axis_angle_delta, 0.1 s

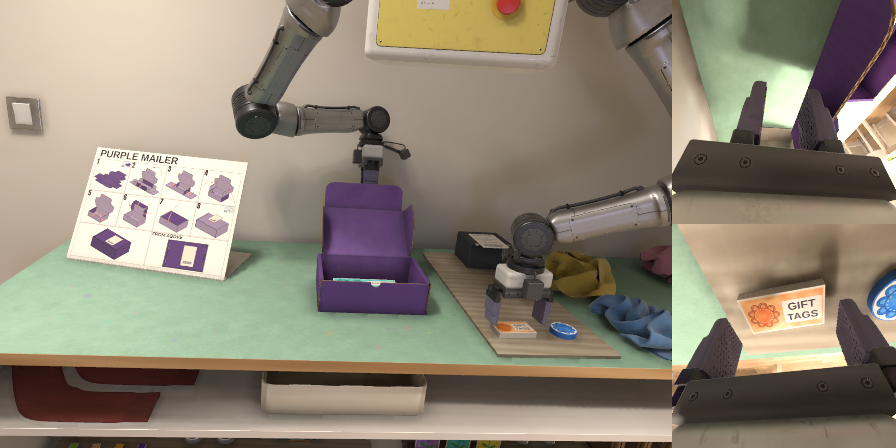R 21 -187 48, 0 -1 -100, 38 -93 1, 94. L 324 188 215, -24 -7 -97, -92 -30 25, 34. Base. Camera -879 -10 466, 93 22 -29, 25 -97 7

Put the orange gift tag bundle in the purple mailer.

right position: 0.0 -0.1 -2.1; rotation: 0.00 0.00 1.00 0.5
left position: 0.0 0.0 0.0
